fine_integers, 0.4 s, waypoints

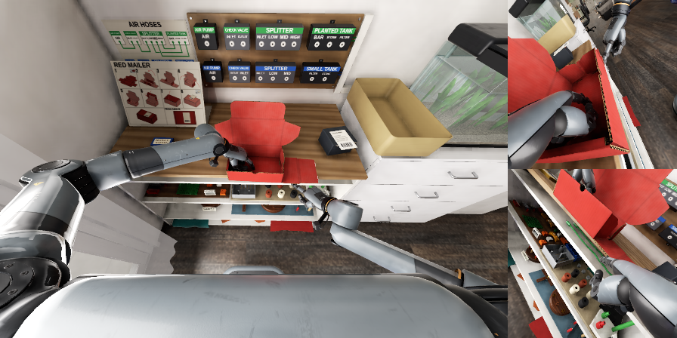R 410 -220 746, 10 4 -99, 93 36 10, 0, tips 33 82 88, 33 143 97, 6 40 65, -13 38 60. L 546 68 817, -3 8 -100, -28 96 9, 0, tips 36 -77 94, 30 -113 120, 6 -40 65, -13 -38 59. Base. Head 0 55. Camera 118 1 1423, 58 0 -82, 0 -100 0
41047,-22014,74588,17350,25479,1358,0,3345,8192,8791,3332,14278,9675,560,4043,6459,-1304,3781,5961,54602,6841,81664,4451,-30926,-1315,0,3556,-7705,9414,2979,-11253,11973,560,-3994,6504,-1301,-3755,5946,0,0,0,-17,9608

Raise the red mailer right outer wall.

42314,-22927,79275,15324,27314,419,0,3341,8204,8770,3369,14530,9293,560,4045,6450,-1283,3705,5979,54300,7461,80285,4520,-30755,-2274,0,3559,-7759,9464,2894,-10600,12214,560,-3964,6499,-1276,-3760,5937,2,0,-4,-10,9606
